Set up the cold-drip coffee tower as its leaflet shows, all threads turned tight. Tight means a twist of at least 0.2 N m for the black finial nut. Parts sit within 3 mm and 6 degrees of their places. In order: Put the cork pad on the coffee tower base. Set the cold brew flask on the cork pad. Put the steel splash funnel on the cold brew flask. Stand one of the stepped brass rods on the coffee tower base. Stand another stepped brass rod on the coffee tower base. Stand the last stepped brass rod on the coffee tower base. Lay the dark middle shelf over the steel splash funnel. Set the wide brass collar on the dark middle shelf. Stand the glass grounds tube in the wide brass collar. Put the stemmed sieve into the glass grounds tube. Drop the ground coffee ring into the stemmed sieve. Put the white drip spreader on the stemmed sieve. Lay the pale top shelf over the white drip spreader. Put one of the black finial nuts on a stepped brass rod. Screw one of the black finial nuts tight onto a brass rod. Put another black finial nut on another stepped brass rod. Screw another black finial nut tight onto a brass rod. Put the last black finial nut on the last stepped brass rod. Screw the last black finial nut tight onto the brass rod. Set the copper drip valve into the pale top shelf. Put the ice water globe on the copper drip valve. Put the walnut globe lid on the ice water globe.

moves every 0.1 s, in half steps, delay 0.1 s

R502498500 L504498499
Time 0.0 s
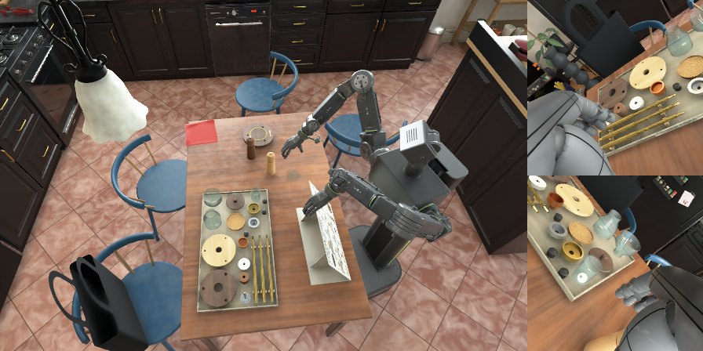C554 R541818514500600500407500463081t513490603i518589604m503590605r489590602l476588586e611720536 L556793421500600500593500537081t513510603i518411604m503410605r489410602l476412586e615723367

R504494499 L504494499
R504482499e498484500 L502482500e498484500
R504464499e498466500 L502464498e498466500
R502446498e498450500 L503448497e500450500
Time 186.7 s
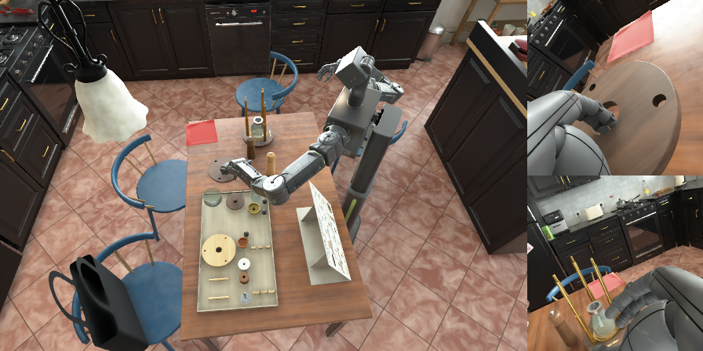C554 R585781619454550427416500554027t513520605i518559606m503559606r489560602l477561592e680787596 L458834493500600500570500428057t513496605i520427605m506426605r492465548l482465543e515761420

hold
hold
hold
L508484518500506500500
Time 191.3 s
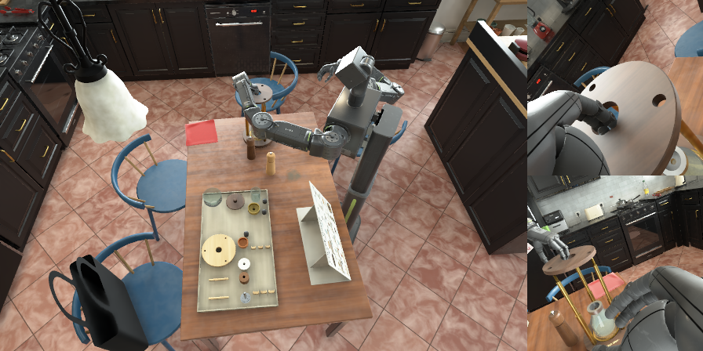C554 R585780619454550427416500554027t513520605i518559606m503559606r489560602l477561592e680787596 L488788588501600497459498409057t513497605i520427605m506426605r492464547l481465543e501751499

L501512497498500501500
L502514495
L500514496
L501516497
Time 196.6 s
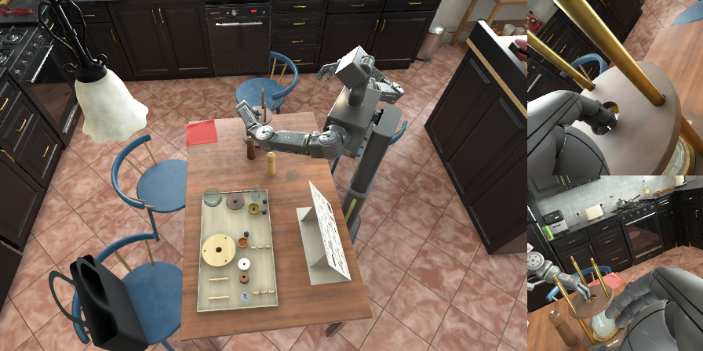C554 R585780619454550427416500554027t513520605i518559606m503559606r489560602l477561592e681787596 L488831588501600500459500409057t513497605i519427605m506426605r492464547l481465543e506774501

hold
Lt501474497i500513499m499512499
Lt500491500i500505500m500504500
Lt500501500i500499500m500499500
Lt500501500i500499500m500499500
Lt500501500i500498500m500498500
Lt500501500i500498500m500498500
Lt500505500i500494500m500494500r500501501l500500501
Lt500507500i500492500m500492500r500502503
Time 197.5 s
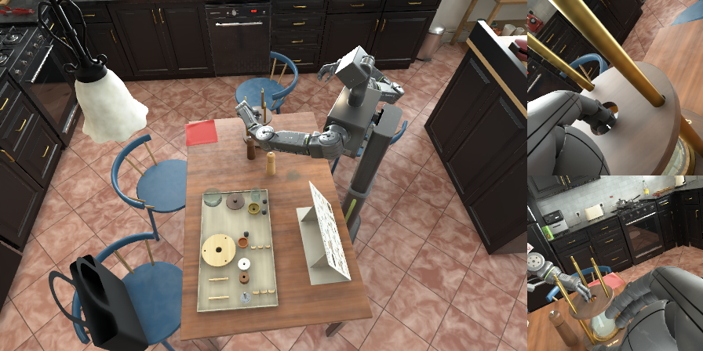C554 R585780619454550427416500554027t513520605i518559606m503559606r489560602l477561592e680787596 L488831588501600500459501409064t513500604i519424605m506424605r492464547l481465543e506775501

Lt500504500r500501505l500501503
Lr500501504l501502505
hold
Lr500500502l500500503
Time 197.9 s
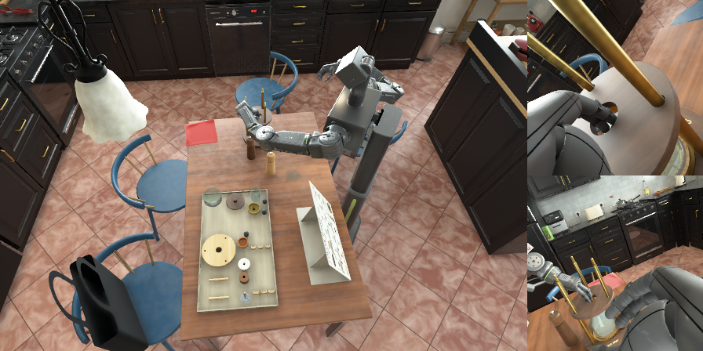C554 R585780619454550427416500554027t513520605i518559606m503559606r489560602l477561592e680787596 L488831588501600500459501409076t513505605i520416605m506416605r492466551l482467546e506775501

Lr500500502l500500501
Ll500500501
Lr500500502l501500501
hold
L501494497t500501500i500499500m500499500r500500502l500500501
L501472497l500500501e491480495
L501444497
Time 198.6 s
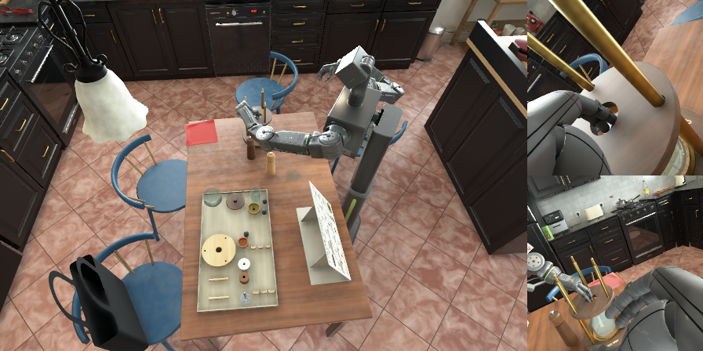C554 R585780619454550427416500554027t513520605i518559606m503559606r489560602l477561592e680787596 L488831588501600500459501409077t513505604i520416605m506416605r492466555l482467549e506774501

L500412496
L500392496
L503382497
L503380497e487438495
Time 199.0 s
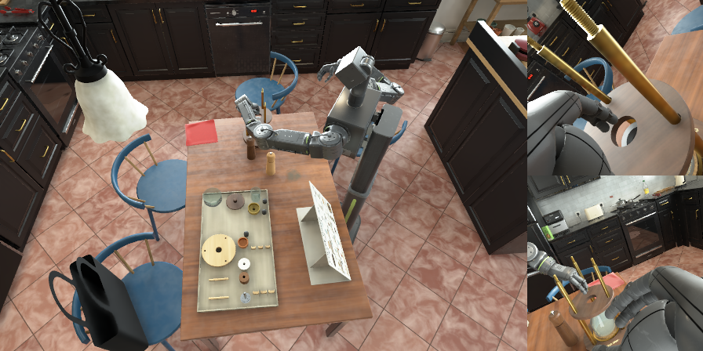C554 R585780619454550427416500554027t513520605i518559606m503559606r489560602l477561592e680787596 L488818588501600501459501409078t513506604i520415605m506415605r492466556l482467550e503768499

L503380497e490436498
L500380496e494436500
L501382487500502500500e494442496
L501392471500504500500e491450484
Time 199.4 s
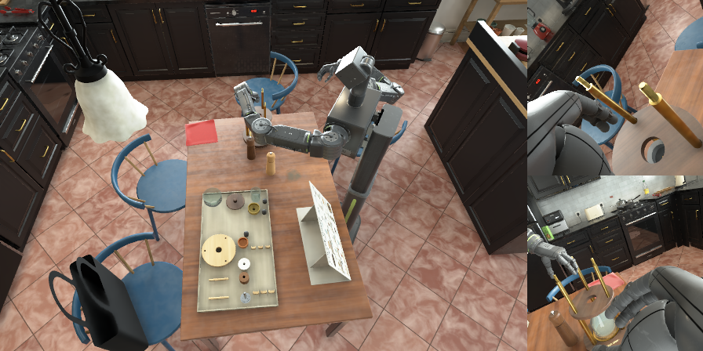C554 R585780619454550427416500554027t513520605i518559606m503559606r489560602l477561592e680787596 L488798588501600501459501409078t513506604i520415605m506415605r492466556l482467550e501757497

L502438436500508500500e482474447
L503490403500510500500e477504412
L503532382500510500500e477526388
L502550374499510498500e485534385
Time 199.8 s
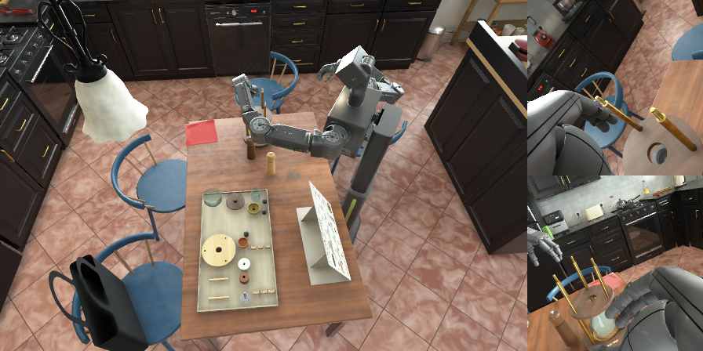C554 R585781619454550427416500554027t513520605i518559606m503559606r489560602l477561592e680787596 L488785579500600501456501410078t513506604i520415605m506415605r492466556l482467550e498751489

L502556374499510498500e494534386
L504558375499512498500e503534386
L504560375499512498500e510534390
L504558375499510498500e516528394
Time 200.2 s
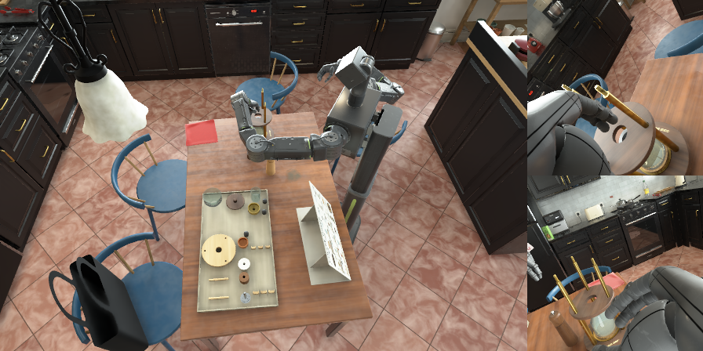C554 R585780619454550427416500554027t513520605i518559606m503559606r489560602l477561592e680787596 L488794558500600501451501413078t513506604i520415605m506415605r492466556l482467550e496757468

L504558375497510499500
L504558375497510499500
L504558375497510499500
L502558376499510498500
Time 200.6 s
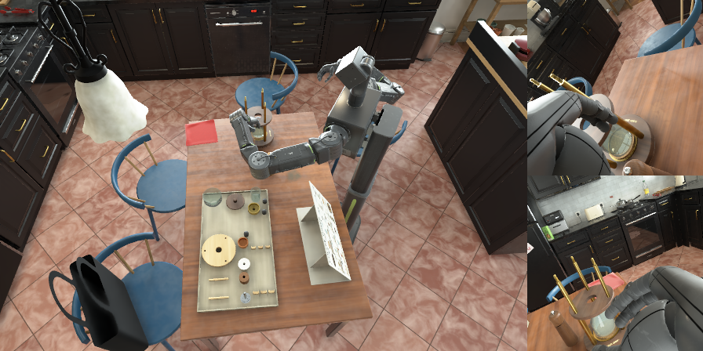C554 R585780619454550427416500554027t513520605i518559606m503559606r489560602l477561592e680787596 L488804537500600501446501416078t513506604i520415605m506415605r492466556l482467550e499761449

L504560375500510500500
L504560375500510500500
L504558375498510501500
L502556376497510499500
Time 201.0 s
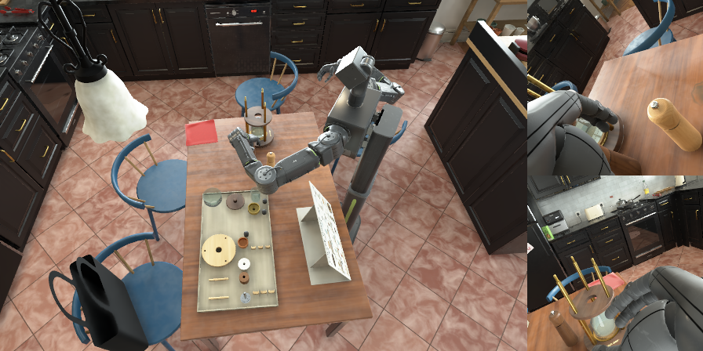C554 R585780619454550427416500554027t513520605i518559606m503559606r489560602l477561592e680787596 L488814515500600501441501419078t513506604i520415605m506415605r492466556l482467550e507764433

L502556376497510499500e544490438
L503556377499510498500
L503556377500510500500
L504558379500510500500
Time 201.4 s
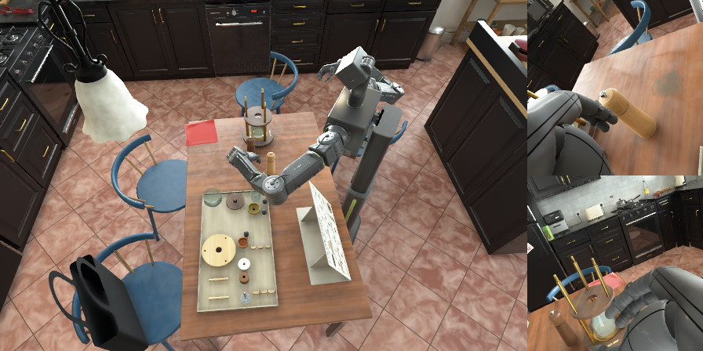C554 R585780619454550427416500554027t513520605i518559606m503559606r489560602l477561592e680787596 L488824494500600501436501423078t513506604i520415605m506415605r492466556l482467550e515763421

L504566384498510501500
L505576392498512501500
L504592410498512501500
L502604428498512501500
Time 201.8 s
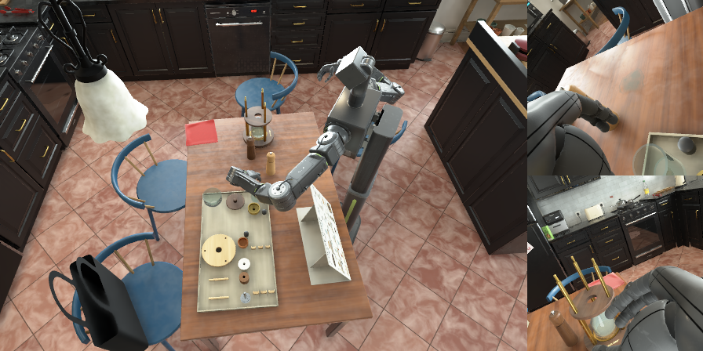C554 R585780619454550427416500554027t513520605i518559606m503559606r489560602l477561592e680787596 L488835474500600501432501427078t513506604i520415605m506415605r492466556l482467550e521762414

L502610452498510501500
L503606471498508501500
L504588488498506501500e481540532
L503568497499506503500
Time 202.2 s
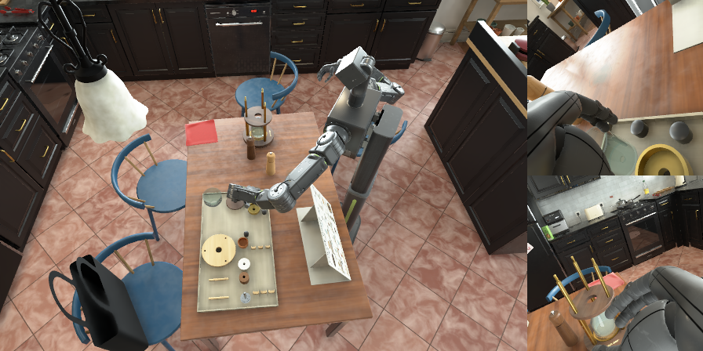C554 R585780619454550427416500554027t513520605i518559606m503559606r489560602l477561592e680787596 L488854464501600501427501431078t513506604i520415605m506415605r492466556l482467550e520769417

L502538499
L502518499
hold
hold
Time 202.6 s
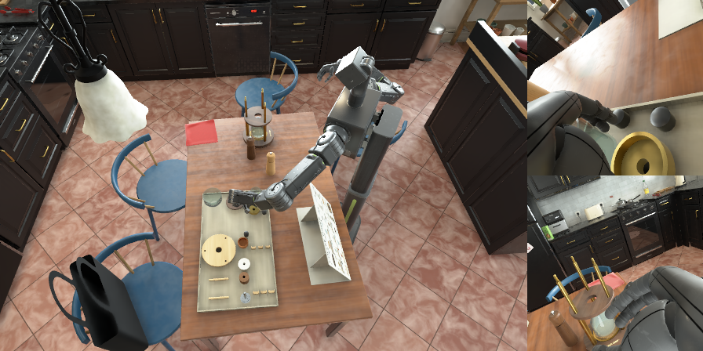C554 R585780619454550427416500554027t513520605i518559606m503559606r489560602l477561592e680787596 L488863463500600500425500433078t513506604i520415605m506415605r492466556l482467550e518773421

hold
hold
L501498502
L502498504
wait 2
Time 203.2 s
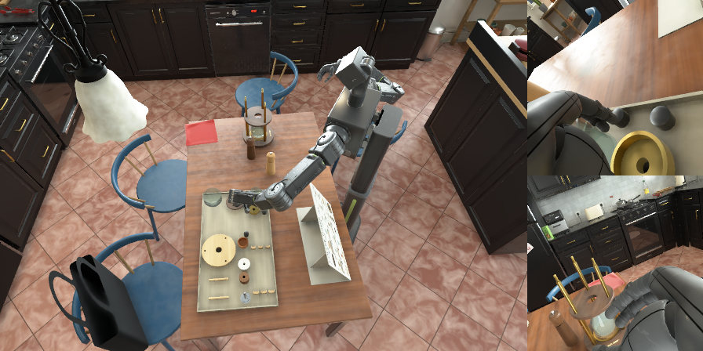C554 R585780619454550427416500554027t513520605i518559606m503559606r489560602l477561592e680787596 L488863463500600500425500433078t513506604i520415605m506415605r492466556l482467550e518773421

hold
L503518501
L503536501499500498500
L503544501
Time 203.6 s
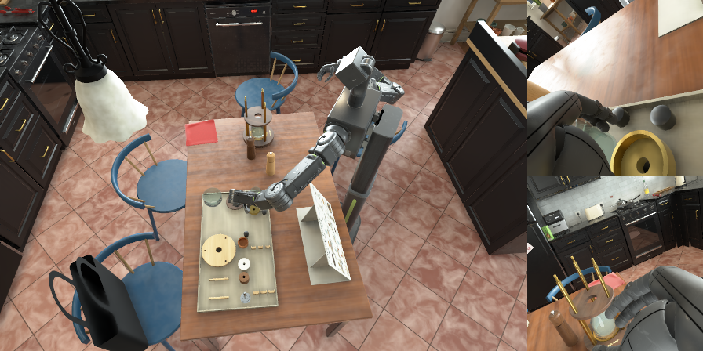C554 R585780619454550427416500554027t513520605i518559606m503559606r489560602l477561592e680787596 L488865464500600500425500433078t513506604i520415605m506415605r492466556l482467550e518774421

L502538499
L502524499
hold
hold
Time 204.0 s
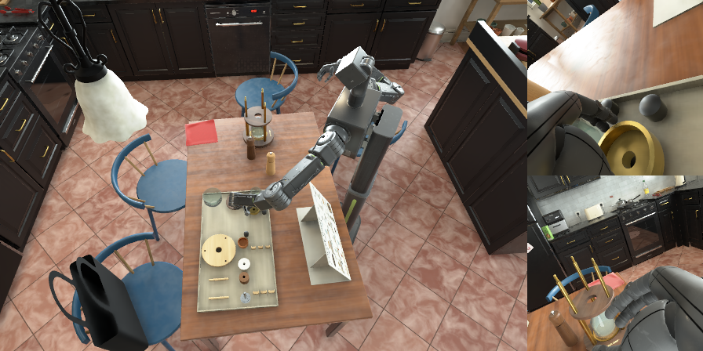C554 R585780619454550427416500554027t513520605i518559606m503559606r489560602l477561592e680787596 L488871464501600500425500433078t513506604i520415605m506415605r492466556l482467550e517778425

hold
Lt500497500i500503500m500503500
Lt500495500i500506500m500505500
Lt500495500
Lt500496500i500505500m500505500
Lt500496500i500505500m500505500
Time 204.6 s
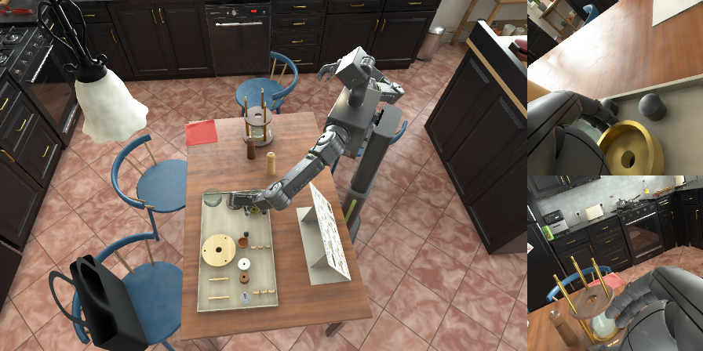C554 R585780619454550427416500554027t513520605i518559606m503559606r489560602l477561592e680787596 L488871464500600500425500433069t513501605i519420605m506420605r492466556l482467550e517778425

Lt500495500i500505500m500505500
Lt500498500i500505500m500505500
Lt500499500i500501500m499500500
Lt500489501i500505501m500504500r500500499l500500499
Lt501477499i500510500m500509499r500500497l500500498
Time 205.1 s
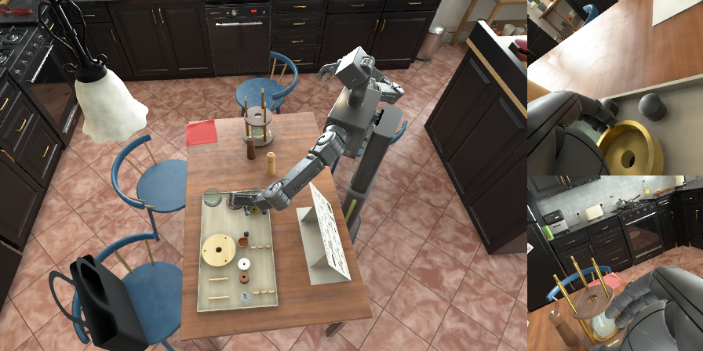C554 R585780619454550427416500554027t513520605i518559606m503559606r489560602l477561592e680787596 L488871464500600500425500433063t513500604i520425605m505425605r492466556l482467550e517778425

Lt502469497i499514500m500514498l501500498
Lt502471497i499515499l501500498
Li499516499m500515498r500500498l501500498
Lr500500498
Lm500514498r500500498l500500498
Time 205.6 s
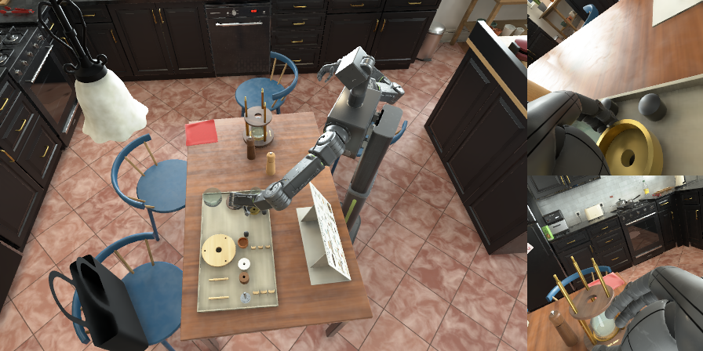C554 R585780619454550427416500554027t513520605i518559606m503559606r489560602l477561592e680787596 L488871464500600500425500433059t513497605i520425605m505425605r492466552l483467547e517778425

hold
L502496499r500500498l500500498
L502476499
L502450499500498500500
L501422502500494500500r500499498l500499499
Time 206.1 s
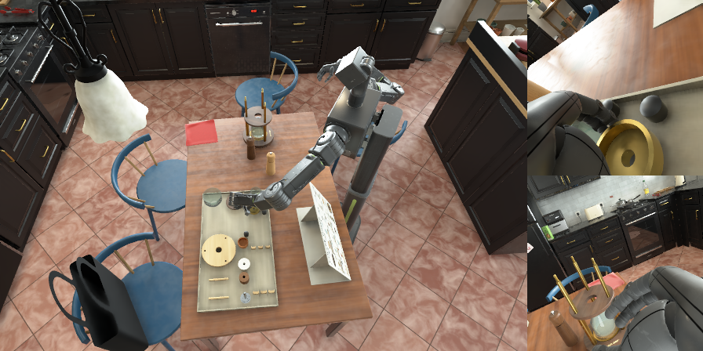C554 R585780619454550427416500554027t513520605i518559606m503559606r489560602l477561592e680787596 L488869464500600500425500433059t513497605i520425605m506426605r492466550l482467545e517778424

L502400504500490500500
L502384516500486500500
L502378532502484499500
L503382553502482499500
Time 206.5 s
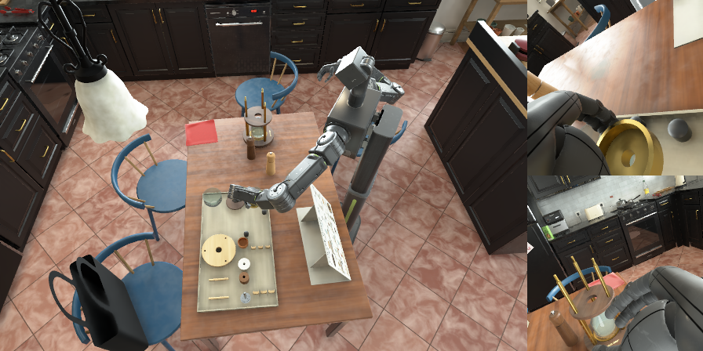C554 R585780619454550427416500554027t513520605i518559606m503559606r489560602l477561592e680787596 L488852465500600499430499429059t513497605i520425605m506426605r492465548l482466544e520769417

L505394574502480499500t503471497r499499499l500499499
L504408594499482498500e486480508
L504422609499482498500e474490522
L503432618502484499500
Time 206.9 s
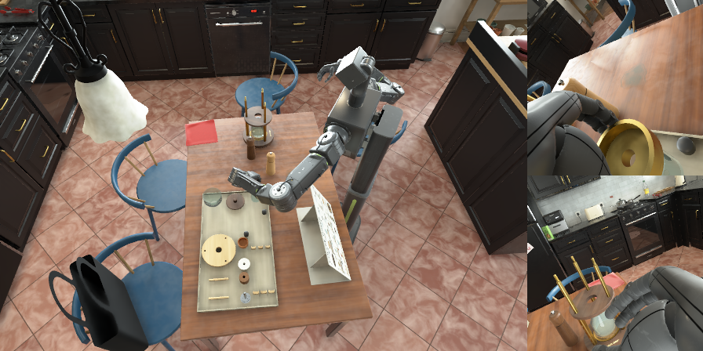C554 R585780619454550427416500554027t513520605i518559606m503559606r489560602l477561592e680787596 L489834479500600499438499421059t514497605i520425605m506426605r491465547l482465543e521763414

L504438620502482499500
L504440620502484499500
L504440620502484499500
L505440621502484499500
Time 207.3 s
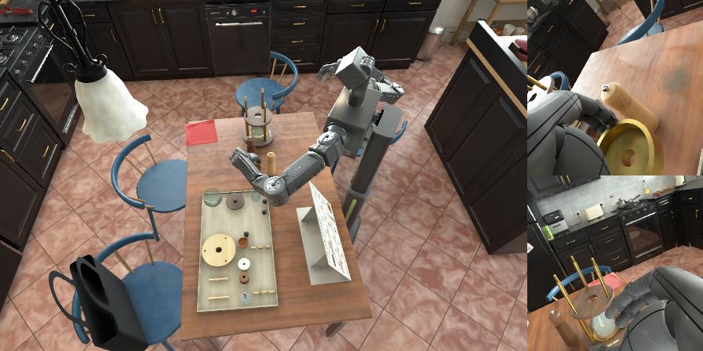C554 R585780619454550427416500554027t513520605i518559606m503559606r489560602l477561592e680787597 L489823500501600499446500416059t514497605i520425605m506426605r491465547l482465543e515763421

L507440621503482501500
L507440621501482502500e454492571
L506440619501484502500e453488580
L504440620500484500500e455486586
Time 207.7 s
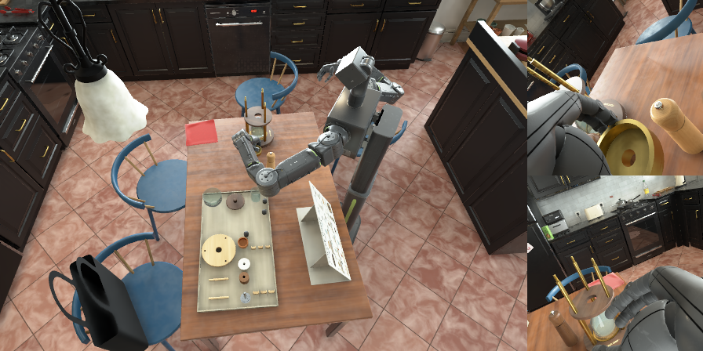C554 R585780619454550427416500554027t513520605i518559606m503559606r489560602l477561592e680787596 L490813521500600499455499410059t514497605i520425605m506426605r491465547l482465543e507764432

L504440620502484499500e459482589
L504440620503484501500e463482598
L504440620503484501500e468476600
L504438620501482502500
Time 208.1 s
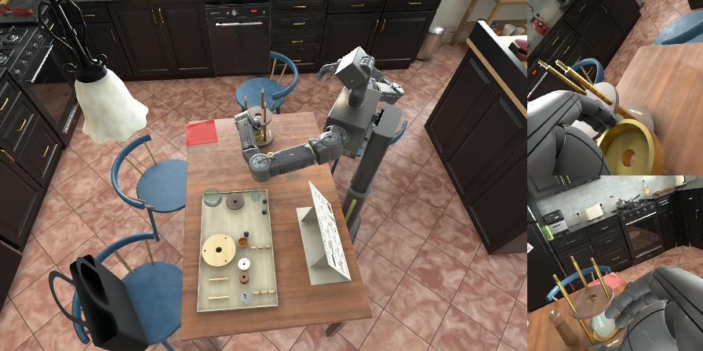C554 R585780619454550427416500554027t513520605i518559606m503559606r489560602l477561592e680787596 L491803542501600499464500407059t514497605i520425605m506426605r491465547l482465543e500761448

L504440620501482502500
L506440619501482502500t501471496i498515499r500499500
L504440620503484501500
L504440620503484501500
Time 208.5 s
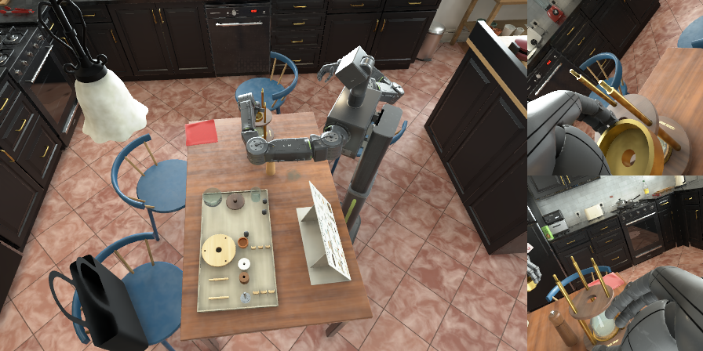C554 R585780619454550427416500554027t513520605i518559606m503559606r489560602l477561592e680787596 L492793563501600499474499403059t514497605i520425605m505426605r491464547l482465543e496756467

L503440618503484501500
L503440618501482502500e521460619
L503446616501482502500e530460620
L503474605501482502500e535470605
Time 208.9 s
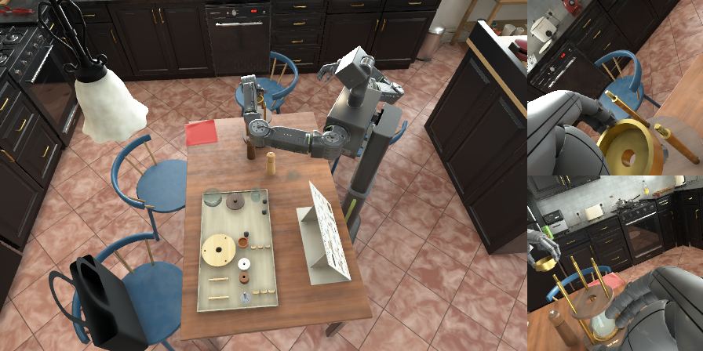C554 R585781619454550427416500554027t513520605i518559606m503559606r489560602l477561592e680787596 L493782585501600499484499401059t514497605i520425605m505426605r491464547l482465543e498750487

L504512587503482501500
L501556554503486501500
L499588524
L497604503
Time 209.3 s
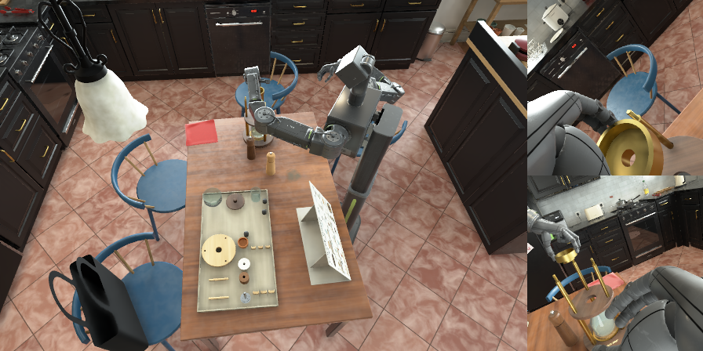C554 R585781619454550427416500554027t513520605i518559606m503559606r489560602l477561592e681787596 L494785599501600499493499400059t514497605i520425605m505426605r491464547l482465543e503747503

L498610496t500471497
L500606494
L502600495e505548502
L502584495
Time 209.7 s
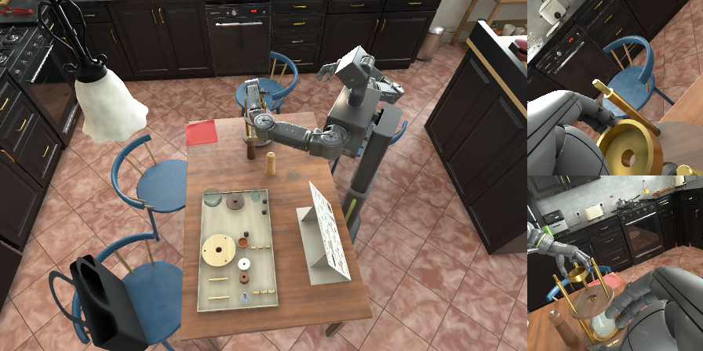C554 R585780619454550427416500554027t513520605i518559606m503559606r489560602l477561592e681787596 L493804600501600500494500400059t513497605i520425605m505426605r491464547l482465543e504758504

L500570496
L500556496
L501546497
L501528497
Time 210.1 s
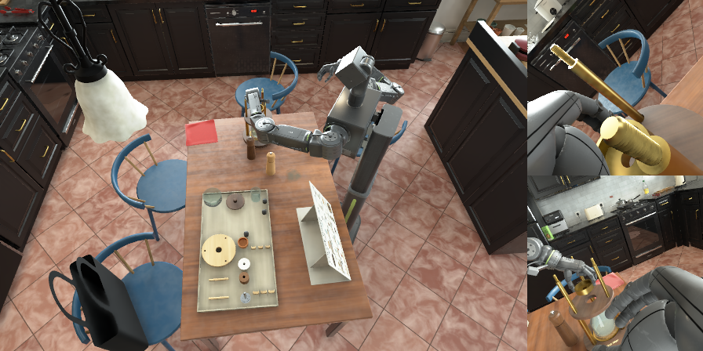C554 R585780619454550427416500554027t513520605i518559606m503559606r489560602l477561592e681787596 L493817600501600500494500400059t512497605i520425605m505426605r491464547l482465543e505764504

L501512497
hold
hold
hold
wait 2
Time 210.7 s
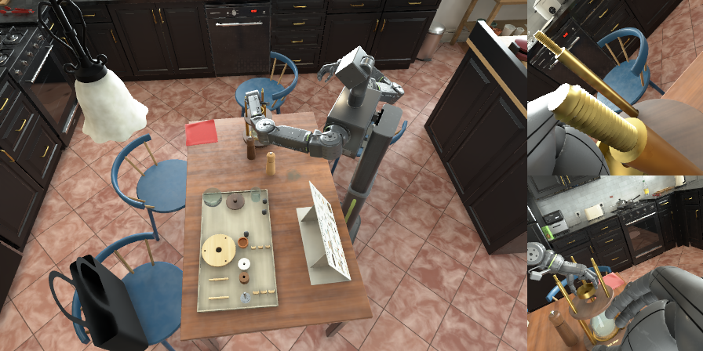C554 R585780619454550427416500554027t513520605i518559606m503559606r489560602l477561592e680787596 L493820600501600500494500400059t512497605i520425605m505426605r491464547l482465543e506766504

L502498495
hold
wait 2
L501506497t503471497
L499514498501500502500
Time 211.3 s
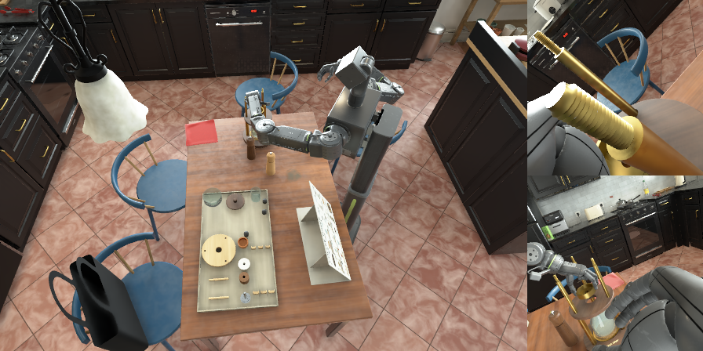C554 R585780619454550427416500554027t513520605i518559606m503559606r489560602l477561592e680787596 L493820599501600500494500400059t512497605i520425605m505426605r491464547l482465543e505767504

L500520500
L500520500
L502518499
L501516497
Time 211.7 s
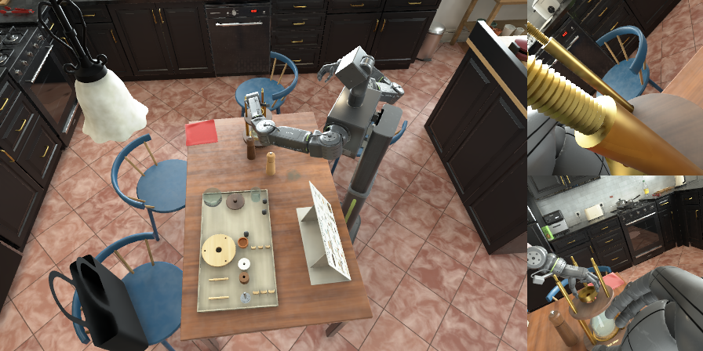C554 R585780619454550427416500554027t513520605i518559606m503559606r489560602l477561592e680787596 L493823600500600500493500400059t513498605i520425605m505426605r491464547l482465543e506768505

L500516496
L500518496
hold
L501506497
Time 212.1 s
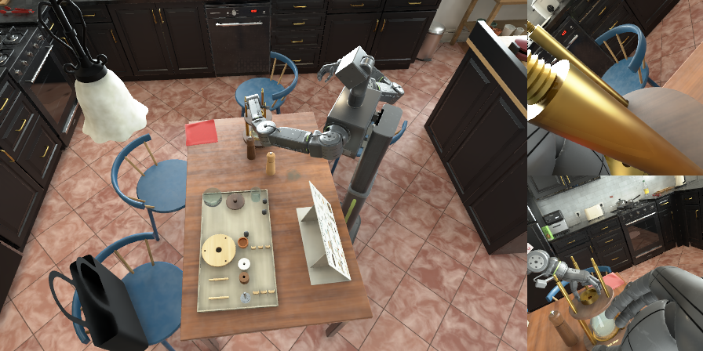C554 R585780619454550427416500554027t513520605i518559606m503559606r489560602l477561592e680787596 L493827600500600500494500400059t513498605i520425605m505426605r491464547l482465543e507770505

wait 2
Lt501478499i499511500m500510499
Lt500492500i500504500m500503500
Lt500501500i500499500m500499500
Lt500501500
Lt500501500i500498500m500498500
Lt500502500i500498500m500498500
Lt500505500i500493500m500493500r500501501l500501501
Lt500505500m500493500r500500503l500500502
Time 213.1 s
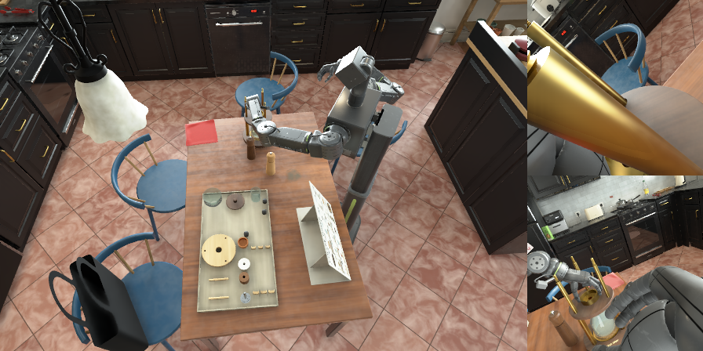C554 R585780619454550427416500554027t513520605i518559606m503559606r489560602l477561592e680787596 L493827600500600500494500400065t513501604i520423605m505424605r491464547l482465543e507771505

Lt500502500r500502505l500501503
Li500499500r500501503l501502503
Lr500502503l501502504
Lr500501503
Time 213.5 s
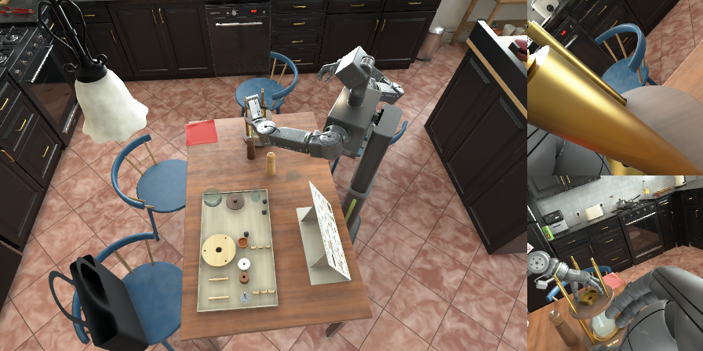C554 R585780619454550427416500554027t513520605i518559606m503559606r489560602l477561592e680787596 L493827600500600500494500400075t513505604i520417605m505417605r491466551l482466546e507771505

Ll500500503
Lt499500500
Lr500500501
Lr500500501
L501494497t500498500i500503500m500502500
L501470497t500493501i500504501m500503500
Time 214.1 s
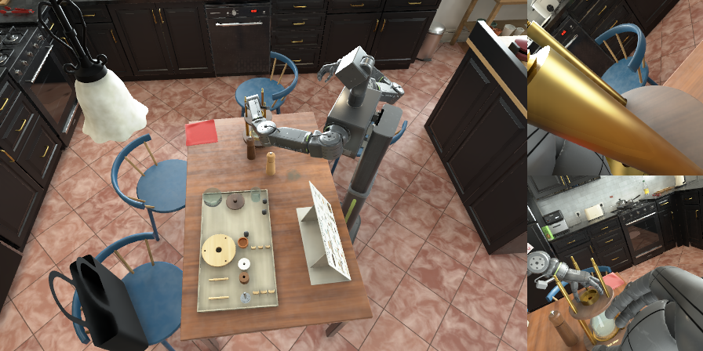C554 R585780619454550427416500554027t513520605i518559606m503559606r489560602l477561592e680787596 L493827600500600500494500400075t512504604i520417605m505417605r492467555l482467550e507771505

L501442497t500498500i500502500m500502500
L500412496t500493501i500504501m500503500e485450489
L501394497t500502500i500499500m500501500e485438491
L503384497i500499500m500500499
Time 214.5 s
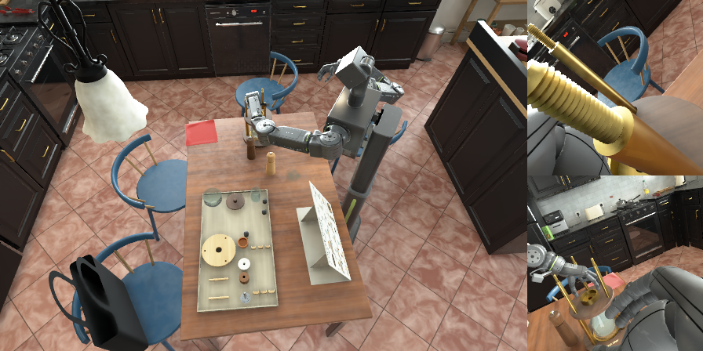C554 R585780619454550427416500554027t513520605i518559606m503559606r489560602l477561592e680787596 L493819600500600500494500400068t513500605i520420606m505419605r492467555l482467550e506767504

L501380497500500500500m500499500
L501378497
L501382493
L502404469500504500500
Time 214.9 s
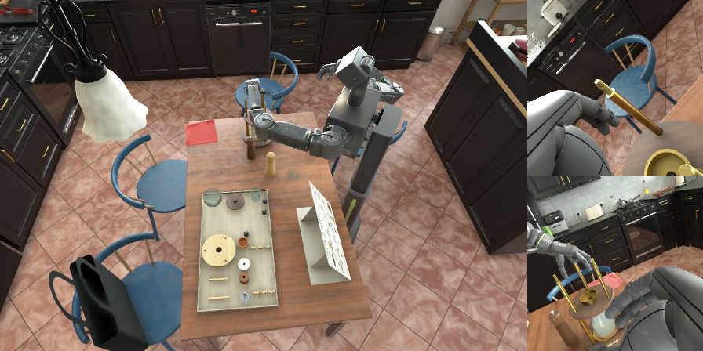C554 R585780619454550427416500554027t513520605i518559606m503559606r489560602l477561592e680787596 L493799600500600500494500400070t512502605i520419606m505419605r492467555l482467550e503756503

L502434443500510500500e480468448
L501484413500512500500
L499528394500514500500
L499558383499512498500
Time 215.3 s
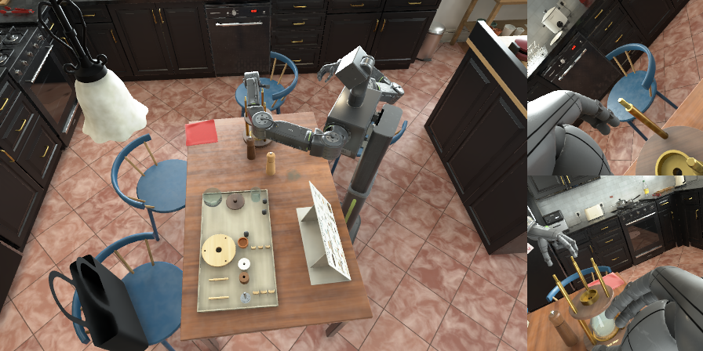C554 R585781619454550427416500554027t513520605i518559606m503559606r489560602l477561592e680788596 L493786592499600501490500401070t513502605i520419606m505419605r492467555l482467550e500749496

L500568381499512498500
L501570383499512498500e491536389
L501572383499512498500
L501572383497512499500
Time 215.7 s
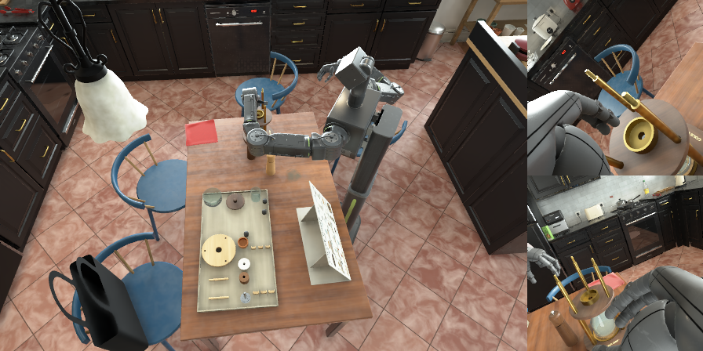C554 R585780619454550427416500554027t513520605i518559606m503559606r489560602l477561592e680788596 L492797573499600501483501402070t513502605i520419606m505419605r492467555l482467550e496756476

L500574381497512499500
L500572381499512498500
L500572381499512498500
L502572380499512498500
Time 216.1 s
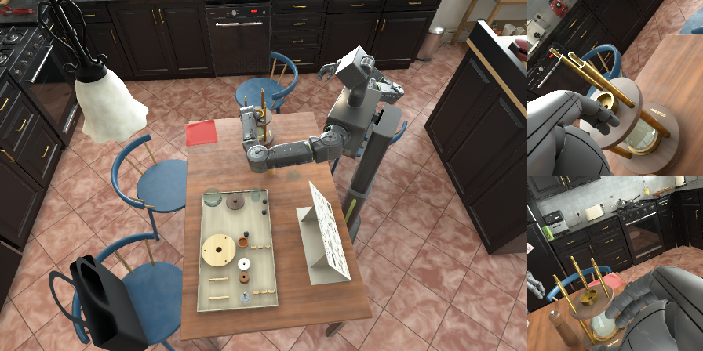C554 R585780619454550427416500554027t513520605i518559606m503559606r489560602l477561592e680787596 L492809553499600501476500403070t513502605i520419606m505419605r492467555l482467550e497762458

L502572380497512499500
L501572383498512501500e537514413
L501570383500512500500e539508421
L501570383500512500500
